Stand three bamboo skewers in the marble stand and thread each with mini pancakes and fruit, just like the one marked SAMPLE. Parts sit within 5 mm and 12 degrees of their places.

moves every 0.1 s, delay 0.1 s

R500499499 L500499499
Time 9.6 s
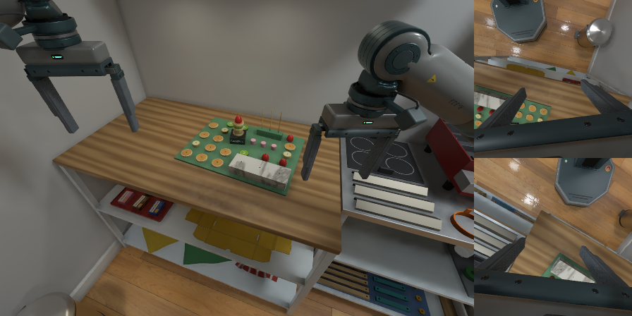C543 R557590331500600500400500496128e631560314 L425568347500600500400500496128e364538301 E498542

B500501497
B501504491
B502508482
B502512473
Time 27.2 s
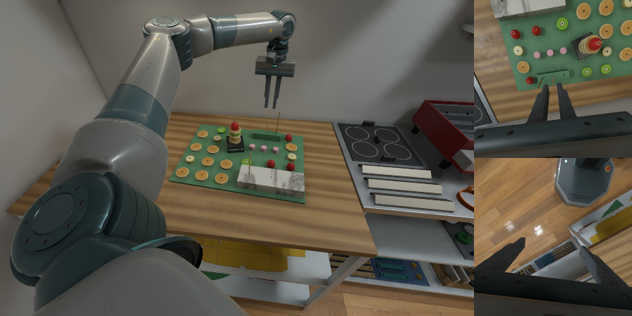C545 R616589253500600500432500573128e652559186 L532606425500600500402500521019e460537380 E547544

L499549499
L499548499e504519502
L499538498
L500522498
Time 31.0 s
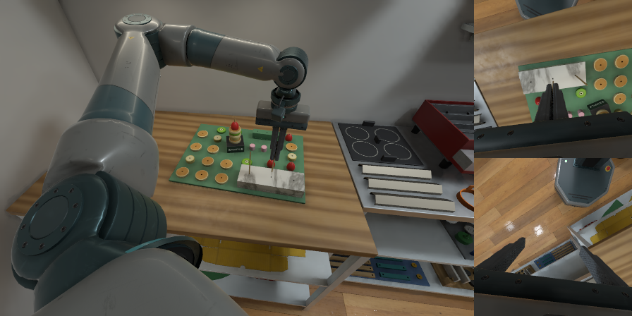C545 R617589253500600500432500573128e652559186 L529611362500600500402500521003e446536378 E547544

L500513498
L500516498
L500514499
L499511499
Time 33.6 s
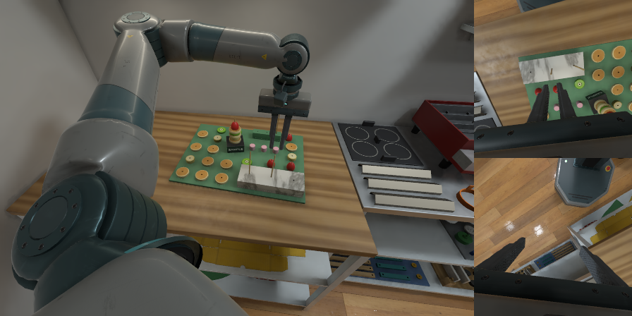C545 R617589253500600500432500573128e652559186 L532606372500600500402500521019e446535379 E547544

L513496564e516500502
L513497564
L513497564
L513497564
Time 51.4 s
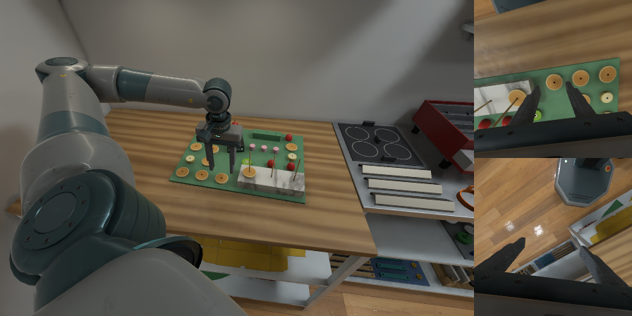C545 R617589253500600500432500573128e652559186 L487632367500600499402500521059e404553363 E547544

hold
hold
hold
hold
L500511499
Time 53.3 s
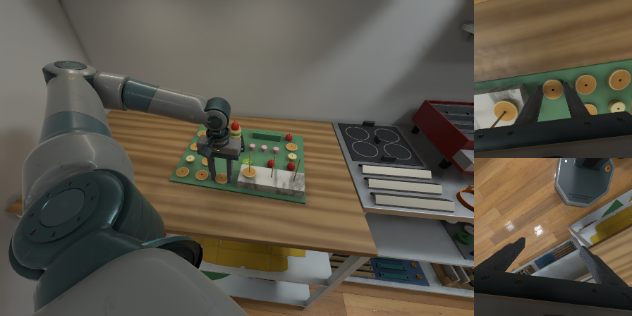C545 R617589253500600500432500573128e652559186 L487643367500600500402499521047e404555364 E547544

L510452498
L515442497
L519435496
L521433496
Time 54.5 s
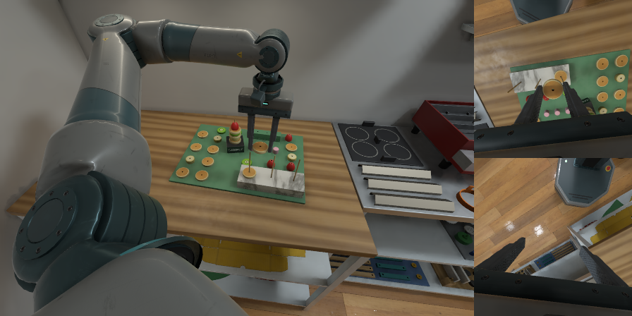C545 R617590253500600500432500573128e652559186 L520603363499600500402499521047e434536376 E547544

L526505495e527498505
Le512500502
hold
hold
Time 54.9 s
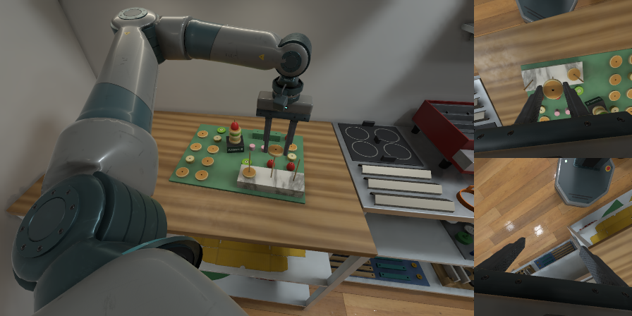C545 R616589253500600500432500573128e652559186 L529605361499600500402499521047e446533378 E547544

hold
L499504499
L499509499
L499513499
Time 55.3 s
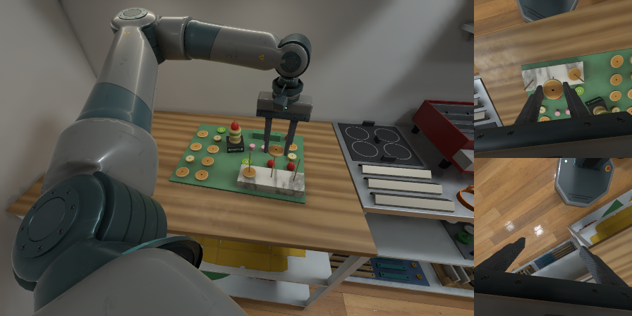C545 R617589253500600500432500573128e652559186 L529605361500600500402500521047e446533378 E547544

L499515499
L500520500
L500528500
L500537500e506514503
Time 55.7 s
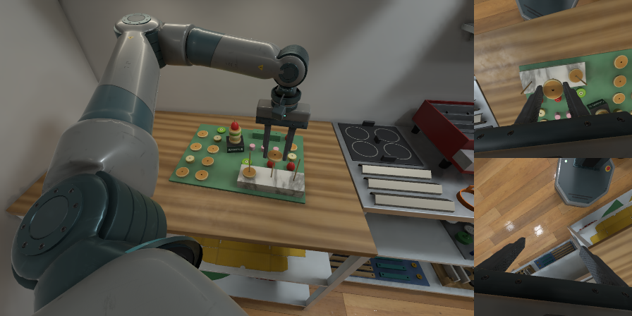C545 R617589253500600500432500573128e652559186 L529612362500600500402500521047e446536378 E547544

L500544501
L500546501
L500543501
L499534500
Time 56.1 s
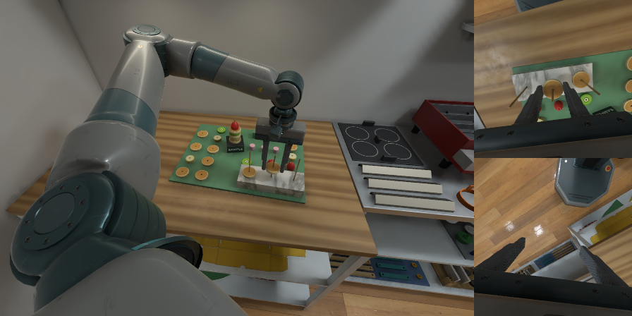C545 R616589253500600500432500573128e652559186 L529626362499600500402500521047e448541379 E547544

L499523500500500499512
L499512499
hold
hold
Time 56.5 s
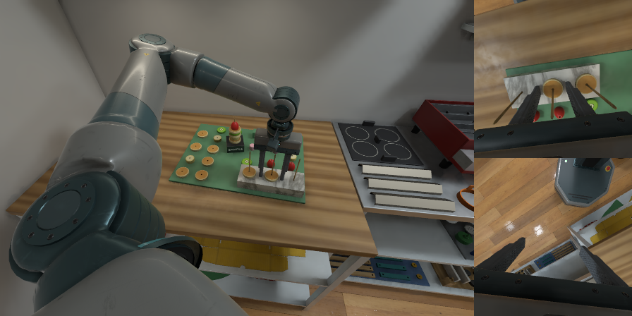C545 R616589253500600500432500573128e652559186 L529634362500600500402500521059e449546380 E547544

hold
hold
L503488504
L507479511
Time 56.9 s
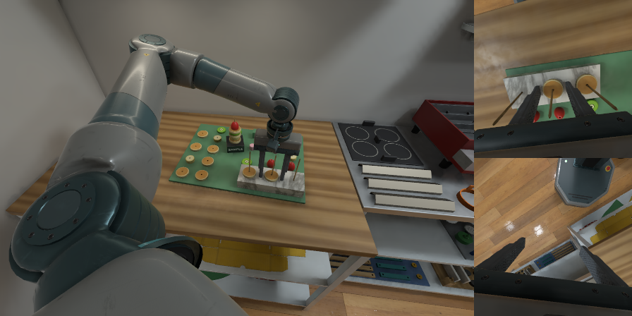C545 R616589253500600500432500573128e652559186 L529634362500600500402500521059e448546380 E547544

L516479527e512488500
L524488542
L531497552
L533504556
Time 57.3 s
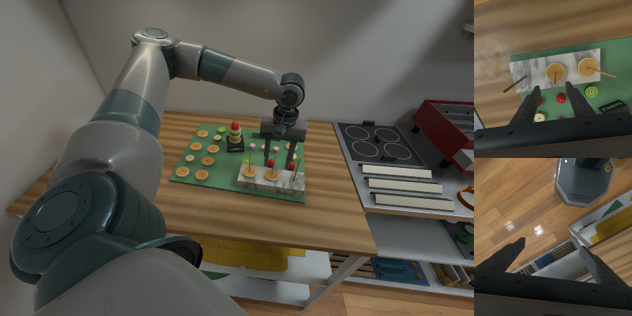C545 R617589253500600500432500573128e652558186 L535628372500600499402500521059e451543380 E547544

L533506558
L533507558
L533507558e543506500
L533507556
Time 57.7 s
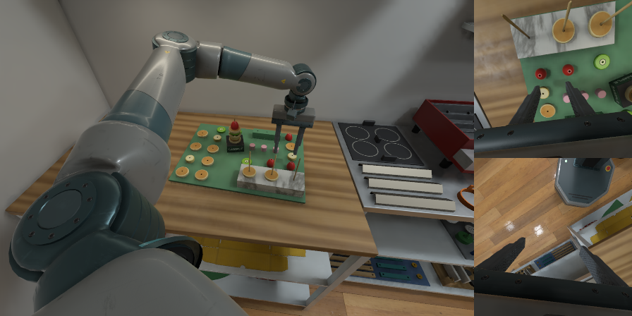C545 R616589253500600500432500573128e652558186 L546630392500600499402500521059e462545381 E547544

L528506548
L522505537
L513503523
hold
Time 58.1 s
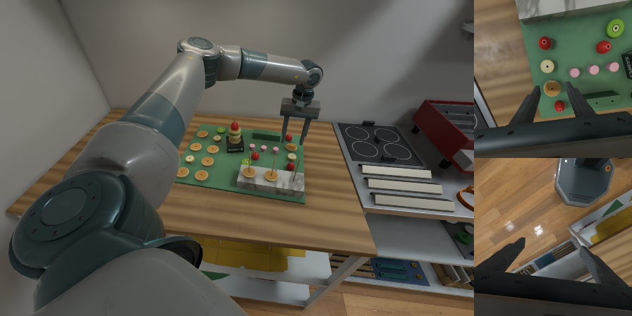C545 R616589253500600500432500573128e651559186 L555633407500600499402500521059e475548380 E547544

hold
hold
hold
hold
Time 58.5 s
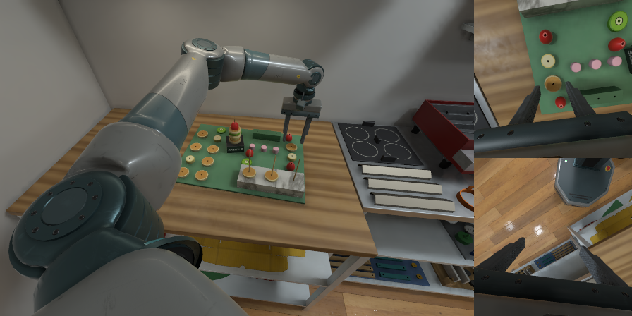C545 R616589253500600500432500573128e652559186 L557634409500600500402500521059e478548380 E547544

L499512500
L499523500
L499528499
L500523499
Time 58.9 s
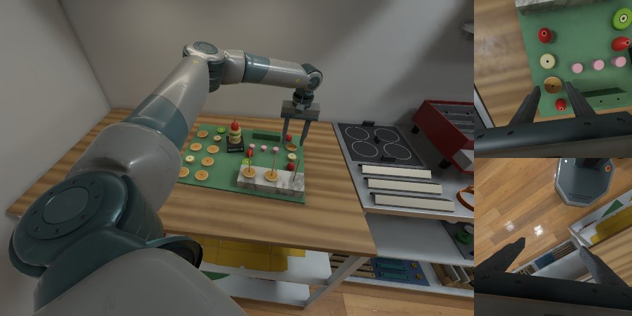C545 R616589253500600500432500573128e652559186 L556638409500600500402500520059e478550380 E547544

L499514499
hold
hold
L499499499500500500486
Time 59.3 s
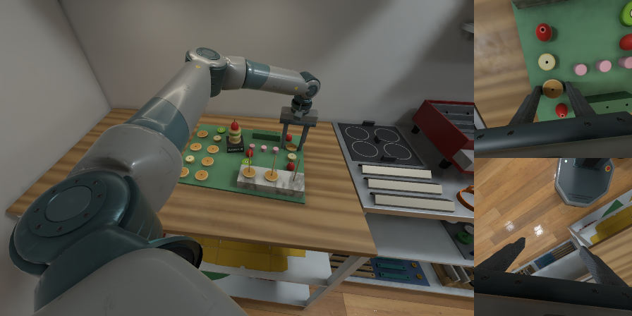C545 R616589253500600500432500573128e652559186 L556643409500600500402500521059e479553380 E547544

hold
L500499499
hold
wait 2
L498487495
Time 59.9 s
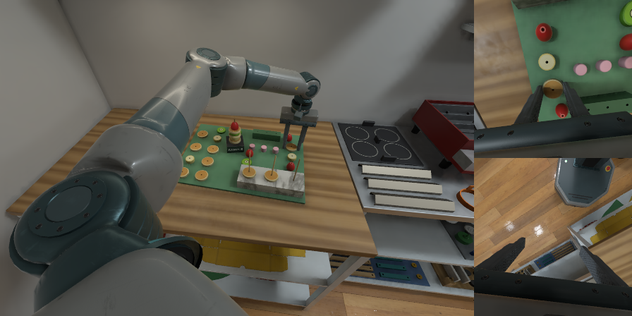C545 R616589253500600500432500573128e652559186 L556643409500600500402500521047e479554380 E547544

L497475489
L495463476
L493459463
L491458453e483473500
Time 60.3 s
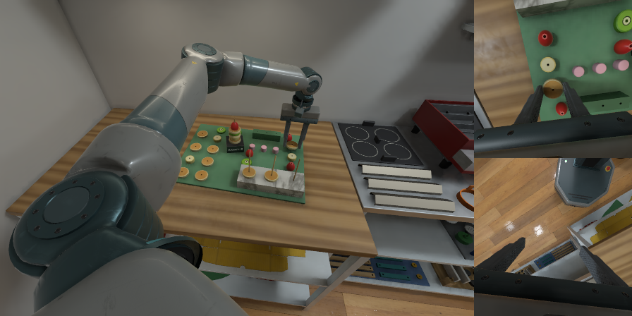C545 R616589253500600500432500573128e651559185 L556637406500600500402500521047e476550380 E547544

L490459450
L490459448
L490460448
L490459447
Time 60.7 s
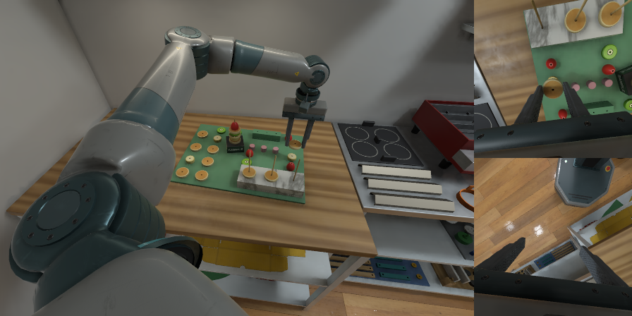C545 R616589253500600500432500573128e652559186 L553624390501600501402500521047e469541380 E547544

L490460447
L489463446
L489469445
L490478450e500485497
